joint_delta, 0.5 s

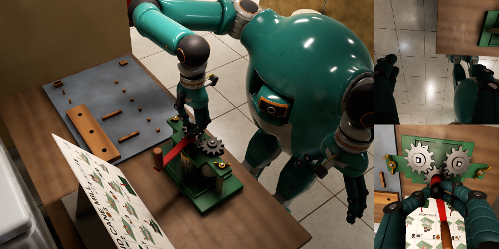R joints 117 46 -65 106 105 -99 -12, 413 -22 233, 0 1 -100, -17 98 1, 13, tips 0 -17 145, 12 13 146, -12 14 147. L joints -2 114 55 118 -55 104 -42, 323 333 306, 0 0 -100, 0 -100 0, 126, tips 0 75 145, 12 -74 147, -12 -74 147. Torso joints 426. Base. Camera 803 507 928, -40 -56 -73, -83 56 2

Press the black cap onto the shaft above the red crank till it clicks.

R486503497517482516506487t500520491i500486494m500484493
